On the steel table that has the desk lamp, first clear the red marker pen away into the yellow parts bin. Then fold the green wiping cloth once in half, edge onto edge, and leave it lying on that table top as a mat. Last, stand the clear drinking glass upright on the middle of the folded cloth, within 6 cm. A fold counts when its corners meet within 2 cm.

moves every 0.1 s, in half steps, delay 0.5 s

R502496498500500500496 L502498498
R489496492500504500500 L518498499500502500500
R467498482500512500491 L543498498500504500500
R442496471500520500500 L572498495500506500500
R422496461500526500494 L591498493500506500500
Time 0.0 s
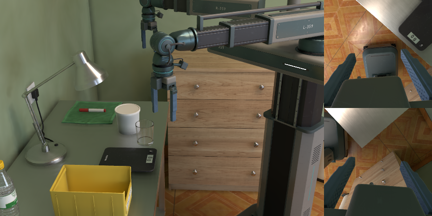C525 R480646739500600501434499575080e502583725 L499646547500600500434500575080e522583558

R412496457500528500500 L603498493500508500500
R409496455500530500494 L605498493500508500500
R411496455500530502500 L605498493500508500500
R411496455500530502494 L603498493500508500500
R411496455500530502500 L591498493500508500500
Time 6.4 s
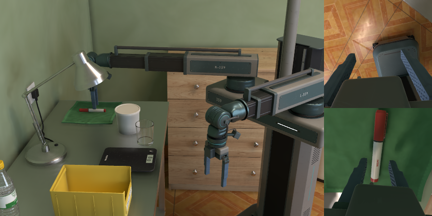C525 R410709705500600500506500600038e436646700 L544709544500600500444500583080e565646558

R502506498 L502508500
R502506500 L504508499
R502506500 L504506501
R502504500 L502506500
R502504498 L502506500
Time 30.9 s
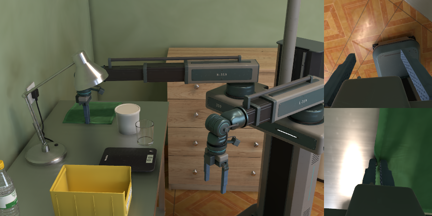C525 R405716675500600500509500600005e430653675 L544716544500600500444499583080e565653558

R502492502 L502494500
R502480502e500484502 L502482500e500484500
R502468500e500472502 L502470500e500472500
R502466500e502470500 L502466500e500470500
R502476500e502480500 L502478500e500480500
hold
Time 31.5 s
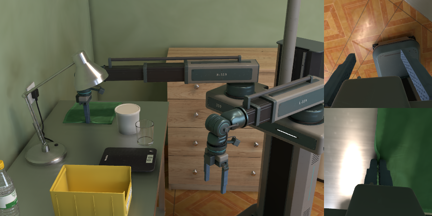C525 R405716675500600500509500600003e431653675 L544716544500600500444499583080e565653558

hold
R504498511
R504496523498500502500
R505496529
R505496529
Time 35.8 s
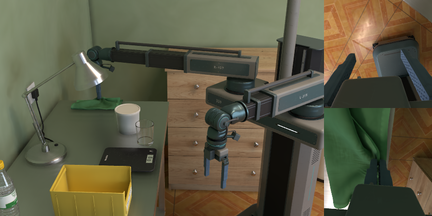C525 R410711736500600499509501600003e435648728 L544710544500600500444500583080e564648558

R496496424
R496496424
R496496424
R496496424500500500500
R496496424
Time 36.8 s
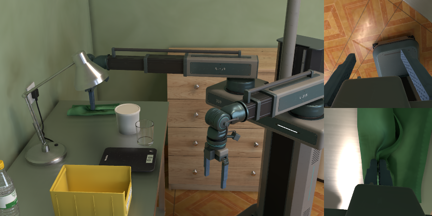C525 R407711700500600500509500600003e433648697 L544710544500600500444500583080e564648558

R499496459
R500496467
R499496473
R500496480
hold
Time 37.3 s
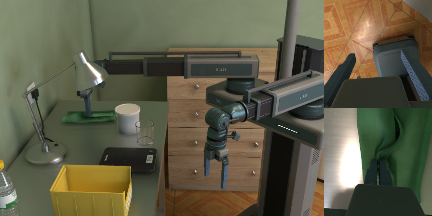C525 R405711681500600500509500600003e431648680 L544711544500600500444500583080e564648558

R503496496
hold
hold
hold
hold
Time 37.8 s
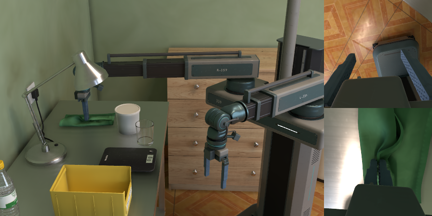C525 R404711672500600500509500600003e430648673 L544711544500600500444500583080e564648558

R504496503
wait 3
R502492500 L504494501
R502478500e500482500 L504480501e500482500
R502460500e500466500 L502462500e500466500
R502446500e500456500 L502448500e500456500
R504440501e500454500 L502442500e500454500
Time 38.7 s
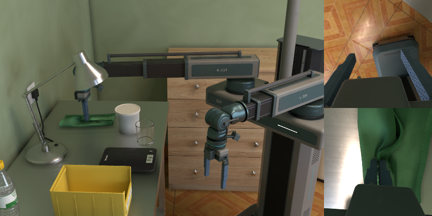C525 R404711672500600499509501600003e430648673 L544711544500600500444499583080e564648558

R504440501e500454500 L502442500e500454500
R502444500e500454500 L502446500e500454500
R502458500e498460500 L504458501e500460500
R502476500
hold
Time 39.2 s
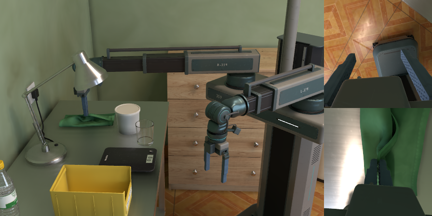C525 R404703672500600499509501600003e430642673 L544703544500600500444499583080e565642558

hold
hold
hold
hold
R503496486
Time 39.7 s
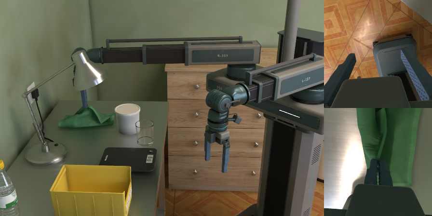C525 R404694672500600499509501600003e430631673 L544694544500600500444499583080e565631559

R499496471
R497496459
R498496455
R499496451
R499496451
R499496453
R499496451
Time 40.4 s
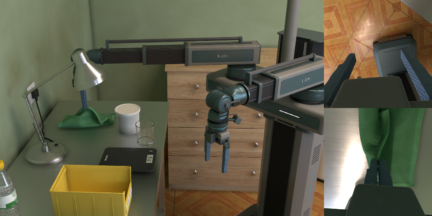C525 R404694669500600499509501600003e430631670 L544694544500600500444500583080e565631558

R499496451
R499496453
R499496461
R499496471
R501496484
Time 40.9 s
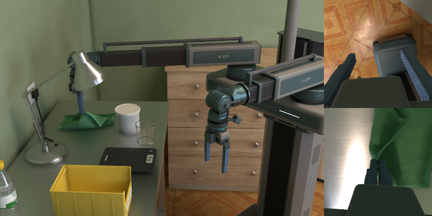C525 R403694657500600500509500600003e429631659 L544694544500600500444500583080e565631559

hold
R502496500
hold
hold
hold
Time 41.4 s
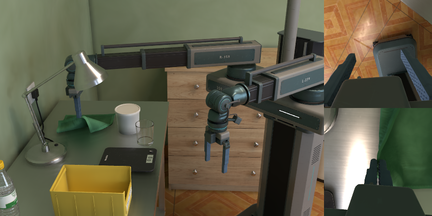C525 R402694646500600500509500600003e428631650 L544694544500600500444500583080e565631559

hold
hold
hold
hold
hold
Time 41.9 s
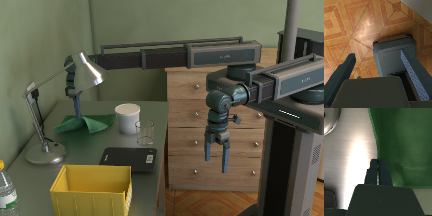C525 R402694645500600499509501600003e428631649 L544694544500600500444499583080e565631559

hold
hold
hold
hold
R502506500e498510500 L502508500e498510500
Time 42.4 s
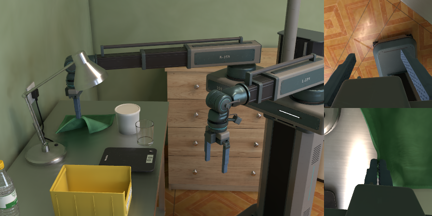C525 R402694645500600499509501600003e428631649 L544694544500600500444499583080e565631559

R502524500e498528500 L502524500e498528500
R502540500e500540500 L502542500e498540500
R502546500e500546500 L502546500e500546500
R502542500e500544500 L502542500e500544500
R504528501e500532500 L502528500e500532500
L502510500
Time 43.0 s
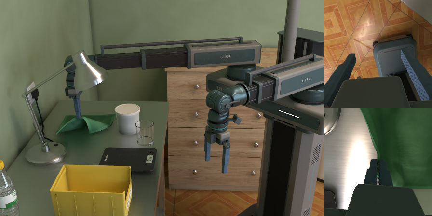C525 R402695645500600499509501600003e427632649 L544695544500600500444499583080e565632559

hold
R502494500
hold
hold
R502496509
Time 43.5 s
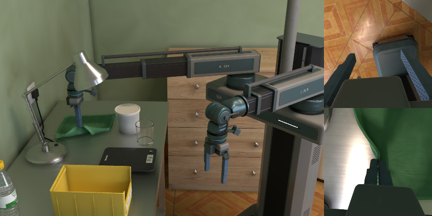C525 R402706645500600499509501600003e427643649 L544706544500600500444499583080e565643559

R505496519
R505496527
R503496527
R503496527
R503496527
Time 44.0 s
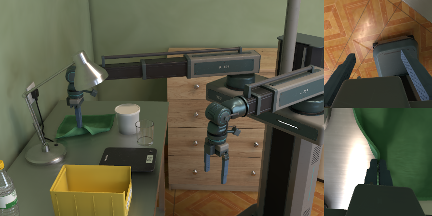C525 R402706645500600499509501600003e428643649 L544706544500600500444499583080e565643559

R505496527
R505496527
R503496527
R503496527
R503496527
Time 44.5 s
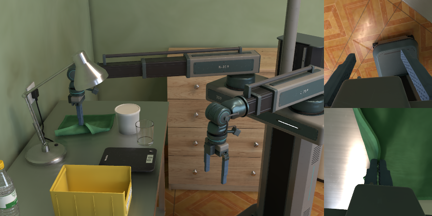C525 R402706652500600499509501600003e428643655 L544706544500600500444499583080e565643559

R505496527
R503496527
R503496527
R504496523
R505496517
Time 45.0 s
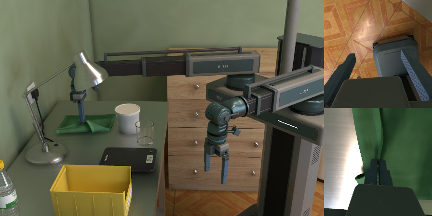C525 R403706659500600499509501600003e428643661 L544706544500600500444499583080e565643559

R502496509
hold
hold
hold
hold
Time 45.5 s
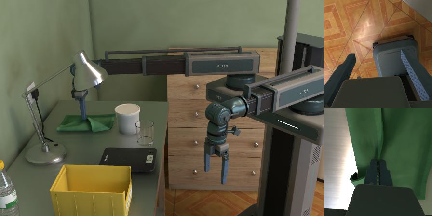C525 R403706666500600499509501600003e429643667 L544706544500600500444499583080e564643558

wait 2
R504496503
R503496515
R503496527
R503496537
R504496542
R506496542
R506496542
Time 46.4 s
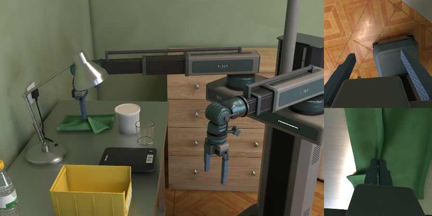C525 R403706666500600499509501600003e429643668 L544706544500600500444499583080e564643559

R506496542
R504496542
R504496543
R504496542
R506496536
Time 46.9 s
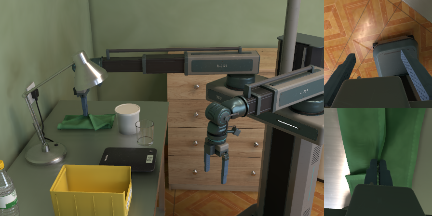C525 R403706676500600499509501600003e429643676 L544706544500600500444499583080e565643558

R505496529
R504496523
R503496519
R504496511
hold
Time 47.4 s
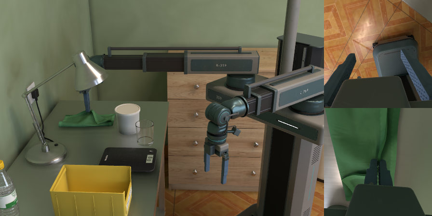C525 R404706687500600499509501600003e430643685 L544706544500600500444499583080e564643558

hold
hold
hold
R502498500 L502500498
R502506500e500510500 L502508498e500510500
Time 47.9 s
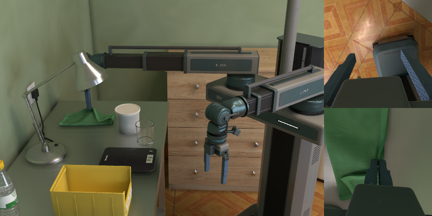C525 R404706692500600499509501600003e430643690 L544706544500600500444500583080e564643558

R502520500e500522500 L504520501e500522500
R502528500e500532500 L504528501e502532500
R502524500e500528500 L502526500e500528500
hold
hold
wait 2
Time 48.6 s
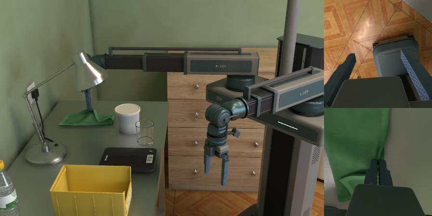C525 R405708692500600500509500600003e430645690 L544708544500600500444500583080e565645558

R502496498500500500517
hold
hold
hold
hold
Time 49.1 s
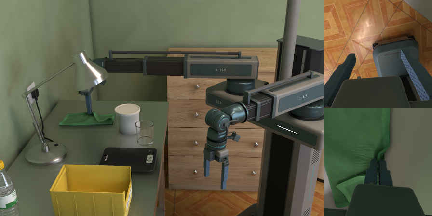C525 R404712693500600500509500600003e430649690 L544711544500600500444499583080e564649558

hold
hold
hold
R504494501 L504496501
R504484501e502488500 L504486501e500488500
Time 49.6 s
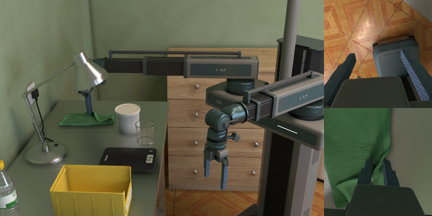C525 R404712692500600500509500600020e430649690 L544711544500600500444500583080e564649558

R502468500e500472500 L502470500e500472500
R502454500e500460500 L502454500e498460500
R502448500e500454500 L502450500e500454500
R504452501e502456500 L502454498e500456500
R502466500e500470500 L502468498e500470500
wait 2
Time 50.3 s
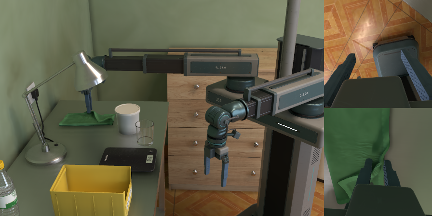C525 R404708692500600500509500600020e430646690 L544708544500600500444500583080e565646558

hold
hold
R512496490498508502500
R522496478498518502503
R531496465498526502500
